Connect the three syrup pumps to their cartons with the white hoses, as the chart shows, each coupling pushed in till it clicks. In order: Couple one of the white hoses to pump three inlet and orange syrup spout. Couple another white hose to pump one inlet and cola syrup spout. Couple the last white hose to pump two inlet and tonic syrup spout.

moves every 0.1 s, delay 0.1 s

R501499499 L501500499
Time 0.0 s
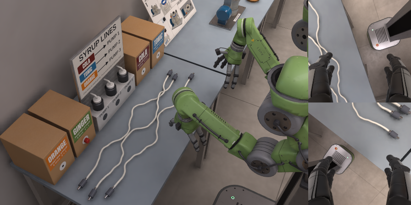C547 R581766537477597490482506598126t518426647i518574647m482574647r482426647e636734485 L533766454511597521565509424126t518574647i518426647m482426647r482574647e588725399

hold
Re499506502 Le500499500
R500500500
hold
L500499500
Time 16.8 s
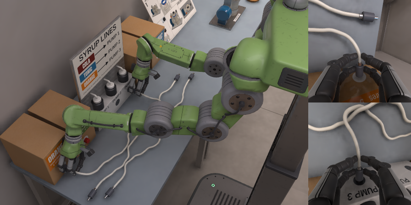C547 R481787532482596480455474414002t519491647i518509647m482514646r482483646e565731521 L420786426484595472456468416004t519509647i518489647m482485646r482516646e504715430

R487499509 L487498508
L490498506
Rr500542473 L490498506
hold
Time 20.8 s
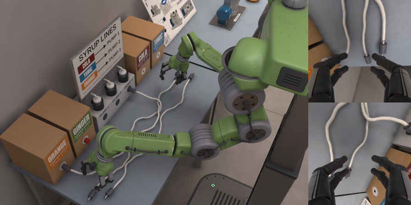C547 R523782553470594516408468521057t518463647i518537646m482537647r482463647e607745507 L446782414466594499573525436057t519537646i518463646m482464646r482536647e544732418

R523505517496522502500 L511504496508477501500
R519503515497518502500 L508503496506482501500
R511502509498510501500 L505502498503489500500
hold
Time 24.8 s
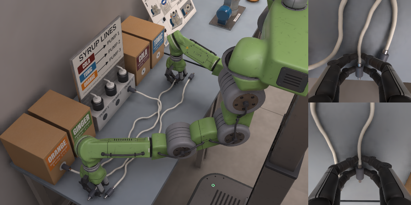C547 R527793562502600505410500543003t518492647i518511647m482516646r482485646e591742518 L445794411498600496587500451003t519509646i518489646m482485645r482515645e523728418

R496472497503482502500 L510471520500519504500
R495476497504478504500 L513475529500523506500
R494483497506476506500 L515483536500525509500
R492488497507475507500 L516489541500526510500
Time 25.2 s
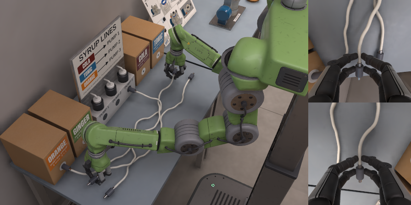C547 R525784561495599510401493514003t518492647i518511647m482516646r482485646e593740516 L449784422488599498568507427003t519509646i518489646m482485645r482515645e533728421

R491490497508475507500 L516491543500526511500
R490492498507474507500 L514491543501526511500
R490493498507474507500 L514494542501526511500
R489495498506475505500 L513495542500526508500
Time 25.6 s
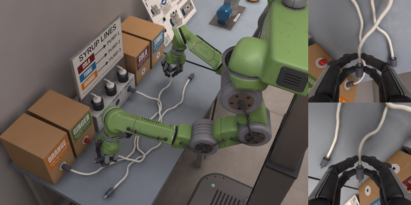C547 R520780560480597516404484477003t518492647i518511647m482516646r482485646e597742513 L454781440472596505535515407003t519509646i518489646m482485645r482515645e546731422

R487496499503475501500 L513497543499526504500
R484499500501475496500 L511498545498527499500
R482501502499475493500 L510502548497527494500
R481503502498474491500 L508503549496527492500
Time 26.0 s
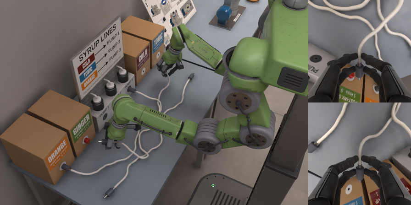C547 R514780560479597510418488444003t519492647i518511647m482516646r482485646e591740516 L458780459476596512498512401003t519509646i518489646m482485645r482515645e545730426

R481504502498474490500 L508504549495527492500
R483506501498476490500 L508506545495525493500
R485507501497479491500 L507507539496522493500
R486508501497482492500 L505509531496518493500
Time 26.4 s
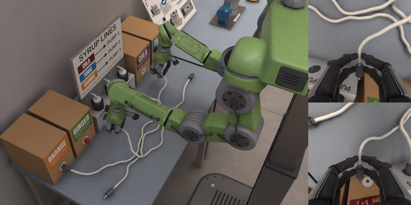C547 R506783560491600501440496420003t519492647i518511647m482516646r482485646e579734523 L461783478491599510464507407003t519509646i518489646m482485645r482515645e535727434

R488509501497486493500 L502509524497514494500
R492507500498491495500 L502507515498509495500
R497502500 L501503506
hold
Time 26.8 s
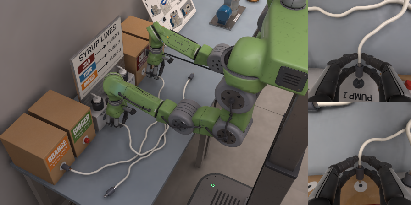C547 R502786561499600497452497412003t519492647i518511647m482516646r482485646e571731526 L462787485500600507452506413003t519509646i518489646m482485645r482515645e528724440

R502498499500500501500
L502498499
hold
hold
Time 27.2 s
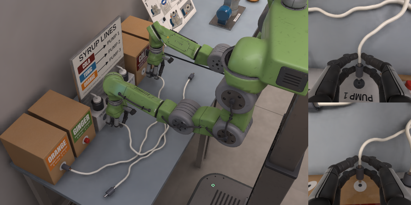C547 R503786561498600497452497412003t519492647i518511647m482516646r482485646e572731526 L462786485499600508452506413003t519509646i518489646m482485645r482515645e528724440

hold
hold
hold
R502499499
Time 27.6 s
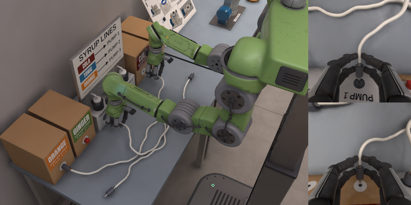C547 R502786561498600497452497412003t519492647i518511647m482516646r482485646e572731526 L462786485499600508452506413003t519509646i518489646m482485645r482515645e528724440

hold
hold
hold
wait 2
R497500501 L497500501
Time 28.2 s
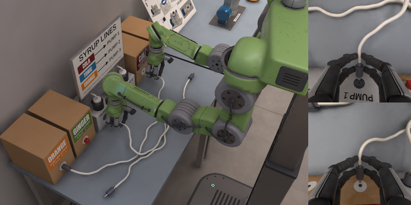C547 R503786561498600497452497412003t519492647i518511647m482516646r482485646e572731526 L462786485499600508452506413003t519509646i518489646m482485645r482515645e528724440

R493501503 L494500503
R492501504 L493500504
R494500503 L494499504
R495499503 L496499503
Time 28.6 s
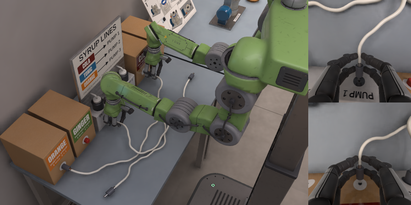C547 R499787562499600497452497412003t519492647i518511647m482516646r482485646e569730528 L459787487499600508452506413003t519509646i518489646m482485645r482515645e526723442

R496499502 L496499502
R495498503 L495499503
R494499504 L493498504
R491499506 L491499505
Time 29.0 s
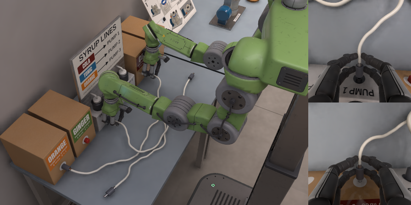C547 R498787563499600497452497412003t519492647i518511647m482516646r482485645e567728529 L457787488499600508452506413003t519509646i518489646m482485645r482516645e523722443

R489499507 L489499506
R489500507 L489500507
R488498508 L488498507
R486499509 L486499508
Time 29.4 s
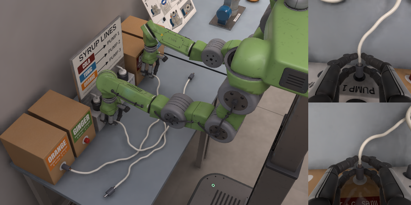C547 R496786564499600497452497412003t519492647i518511647m482516646r482485645e563727530 L456786489500600508452507412003t519509646i518489646m482485645r482516645e520721445

R486500508 L485499508
R488500507
hold
hold
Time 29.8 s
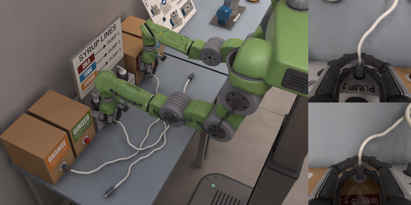C547 R495786565499600497452497412003t519492647i518511647m482516646r482485645e562726531 L455786489500600508452507412003t519509646i518490646m482485645r482516645e519720446

hold
hold
R494500505 L492500505
R496500503 L495500503
R498500502 L498500501
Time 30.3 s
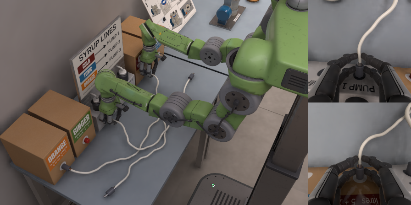C547 R495786565499600497452497412003t519492647i518511647m482516646r482485645e562726531 L455786489500600508452507412003t519509646i518489646m482485645r482516645e520721445

R500500501 L500500500
R500500501 L500500500
R501500500 L501500500
hold
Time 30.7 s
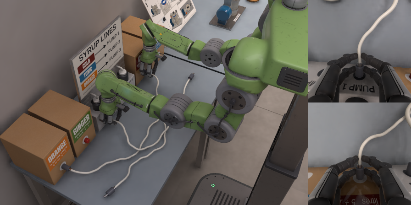C547 R495786565499600497452497412003t519492647i518511647m482516646r482485645e564727530 L455786489499600508452507413003t519509646i518489646m482485645r482516645e521722444

hold
R500500501t500532479i500456468r500541474 L500500500t499469480m500539475r500459474
R498500502t500523486i500467479m500467482r500532483 L499500501t499478487i500533480m500530484r500468483
Rt500502496i500491494m500489495r500510496 Lt499498496i500508494m500510496r500489495
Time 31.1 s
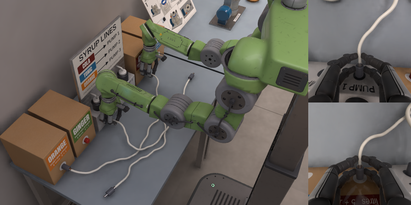C547 R495786565498600497452497412003t519492647i518511647m482516646r482485646e564727530 L455786489499600508452507413003t519509646i518490646m482485645r482516645e521722444

Rt500487499i500510499m500506500r500494500 L499500501t499513500i500489500m500494501r500506501
Rt500484500i500514500m500508501r500491501 L499500501t499515500i500486500m500491501r500508501
Rt500484501i500516501m500509501r500491501 Lt499515501i500484501m500491501r500509501
R501500500t500493501i500509501 Lt500507501i500491501m500494501r500506501
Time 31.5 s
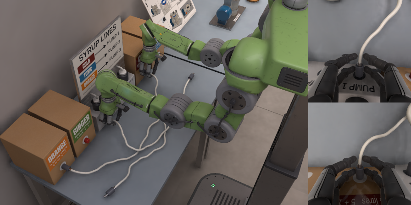C547 R494786565498600497452497412024t519479646i518519646m482521646r482479646e564727530 L454786489499600508452507413024t518521646i518481646m482479646r482521646e521721444

Rt500499500i500502500m500502500r500498500 Lt500501500i500498500m500498500r500502500
Rt500502500r500501500 L503498498t500498500i500501500
Rm500499500 Lm500501500r500499500
Ri500499500m500499500 L501499498
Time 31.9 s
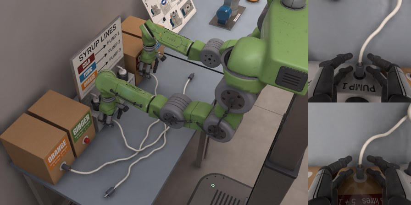C547 R494787565498600498452497412033t519476647i518524646m482525647r482476646e564727530 L455786489499600508452506413032t518524646i518476646m482476646r482524646e521722444

hold
hold
hold
R506490497500502500500t500494500i500506500m500506500r500494500 L506489496500498500500t500506500i500494500m500494500r500506500
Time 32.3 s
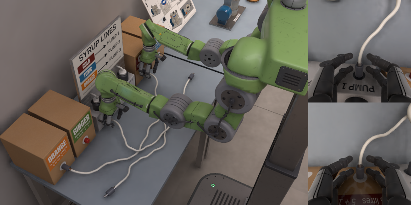C547 R494787565498600497452497412031t519476647i518524646m482524647r482477646e564727530 L455786489499600508452506413031t518524646i518476646m482476646r482524647e521722444

R512481495500505500500t500488500i500511500m500511500r500488500 L511480491500496500500t500512500i500488500m500488500r500512500
R519478494501510502500t500487500i500513500m500513500r500487500 L513479482500491501500t500513500i500487500m500487500r500513500
R524483494501516505500i500509500m500509500 L512484473501486502500t500508500i500491500r500509500
R527491495501521507500 L509491465502481504500
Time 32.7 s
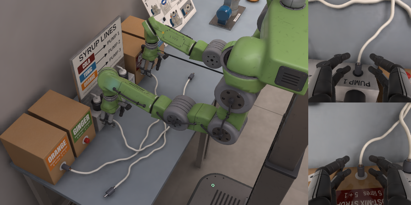C547 R499780564496600499444497417053t519465647i518534647m482534647r482466646e571730527 L458780484497600508460506409054t518535646i518466646m482466646r482534647e528723439

R528497496502525509500t500499500 L505497462503478504500
R529500497502526509500 L504501460502476504500
R529501498502526509500 L503501459502476505500
R530501498502526510500 L504501459502477505500
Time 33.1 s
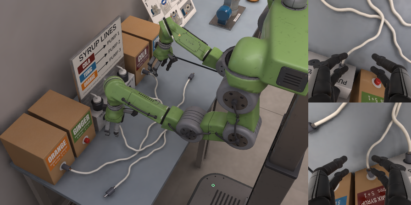C547 R510778563483598505420489441058t519463647i518537647m482537647r482463646e587738520 L460778469488599510490508401057t518536646i518463646m482463646r482537647e538728430

R532502497502526510500 L505501458503477505500
R535503497501526509500 L505502457503477504500
R534504496500526508500 L506503455502477504500
R532504497498527506500 L505504453501476502500
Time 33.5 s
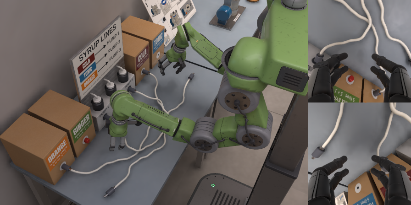C547 R523779562474595515406478474058t519463647i518537647m482537647r482463646e603744511 L461779451479597509521514403057t518536646i518463646m482463646r482537647e549732423

R530504498496527504500 L506504451501476501500
R530505499495527503500 L506504450502476500500
R531505499494527503500 L506505449502476500500
R531505498494526503500 L507505450502476500500
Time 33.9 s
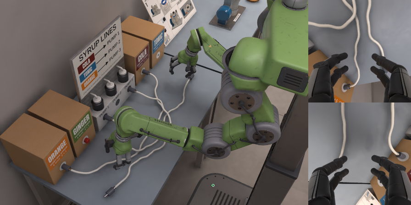C547 R536781562474595520405472513058t519463647i518537647m482537647r482463646e612745504 L464781431475597504553517417057t518536646i518463646m482463646r482537647e555734420

R530504498495524503500 L507505454501478501500
R524503498496518502500 L506503464501483501500
R517503498497512502500 L504502476500489500500
R508502499499506501500 L502501488
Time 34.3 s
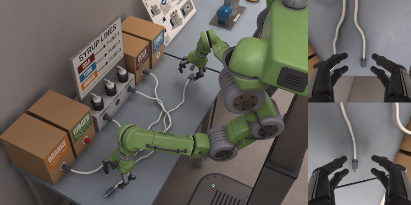C547 R547783561476595520415470542058t519463647i518537647m482537647r482463646e617745499 L466783414474596500573520435057t518536646i518463646m482463646r482537647e558735419

R503501500 L500500497499498500500
L500500500
L501500500500500500500
L501499500
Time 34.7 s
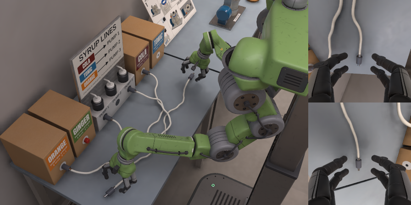C547 R548783561477595521416469545058t519463647i518537647m482537647r482463646e618745499 L466783412474597498575519437057t518536646i518463646m482463646r482537647e558735419

hold
R500500500499500499500t500503500i500497500m500497500r500503500 L500500500500500499500t500497500i500503500m500503500r500497500
R498505502496500494500t500508500i500495500m500495500r500505500 L498505500499502495500t500495500i500505500m500508500r500495500
R496510505493501489500t500505500 L494511500498503491500m500505500
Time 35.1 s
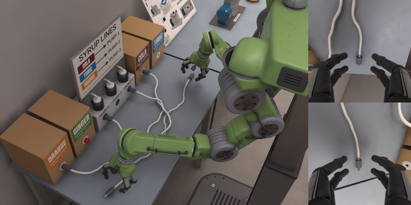C547 R548783561478595520416471545056t519464647i518536647m482536647r482464646e616745500 L466783412475597498575518437055t518535646i518464646m482464646r482536647e556735419

R493513507491501485500t500505500i500495500m500495500r500505500 L492515500498504487500t500495500i500505500m500505500r500495500
R493514507490501485500t500504500i500495500m500495500r500505500 L491516500498504486500t500495500i500505500m500505500r500495500
R495515505492500488500t500504500i500495500m500495500r500505500 L493515500499504490500i500505500r500495500
R497515503495500492500t500504499i500494499m500494499r500506499 L497516500499503494500t500496499i500506499m500506499r500494499
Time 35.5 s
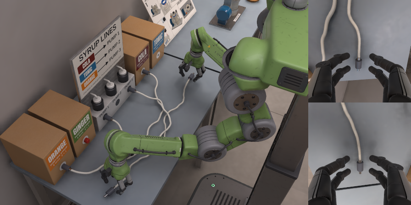C547 R546789563497600508413494549043t519471647i518530647m482530647r482470646e604744511 L463790412493600497574503432043t518529647i518470647m482471646r482530647e544733418

R500516501t500515496i500479494m500479494r500521494 L501516499500501497500t500486496i500521494m500520494r500479494
R502515500t500504500i500496500m500496500r500504500 L502514499t500496500i500504500m500504500r500496500
R502510500t500503501i500497501m500497501r500502501 L501508499t500498501i500502501m500502501r500497501
Rt500500502i500501503m500506503r500494503 L501504500t500500502i500499503m500494503r500506503
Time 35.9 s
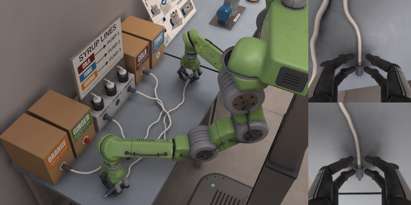C547 R545796564503600505413500549022t519480645i518518644m482518645r482482644e602745512 L463796412497600497573500431022t518520645i518482644m482482644r482518645e542734418

Rt500503501
Rt500504500i500496500 Lt500496501i500504501
Rt500505500i500495500 L501501500t500496500i500504500
Rt500505500i500495500 Lt500496500i500505500
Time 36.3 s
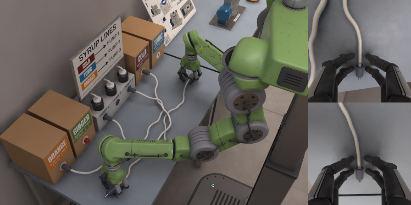C547 R545796564502600505413500549020t519482647i518518646m482522647r482478646e602745512 L462796412496600497573500431022t518519647i518482647m482478646r482523647e542734418

Rt500505500i500496500 Lt500495500i500505500
Rt500505500i500495500 Lt500495500i500505500
Rt500505500i500495500 Lt500495500i500505500
Rt500505500 Lt500495500i500505500
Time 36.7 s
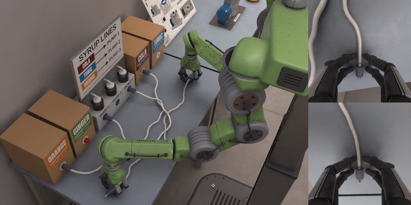C547 R545796564502600505413500549009t519488646i518513646m482523647r482477646e602745512 L463796412496600497573500431011t518514647i518487647m482478646r482523647e542734418

Rt500505500i500495500 Lt500495500i500505500
Rt500506500i500494500 Lt500495500i500505500
Rt500506499 Lt500494500i500506500
Rt500507497i500491496m500492498r500507498 Lt500493499
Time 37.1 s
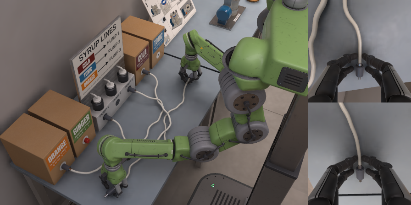C547 R545796564502600505413500549006t519490648i518512648m482523647r482477646e602745512 L463796412496600497573500431006t518511647i518489647m482478646r482523647e542734418

Rt500520489i500473485m500474489r500526490 Lt500493497i500510496m500507498r500492498
Rt500530481i500459472m500460478r500540479 Lt500480489i500527485m500525490r500473489
Rt500534478i500455467m500461476r500539476 Lt500470481i500541471m500539479r500460478
Rt500533478i500456467 Lt500466478i500545466m500539476r500460475
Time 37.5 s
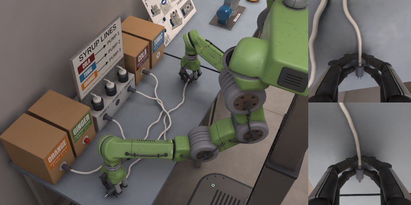C547 R545796564502600505413500549003t519491647i518511647m482516644r482485644e602745512 L463796412497600497573500431004t518510647i518490647m482484644r482516645e542734418

Lm500538477r500462476
hold
R501499500 L501500501
R501491500500496499500 L503491503500504500500
R500480502501490499500 L504480507501508501500
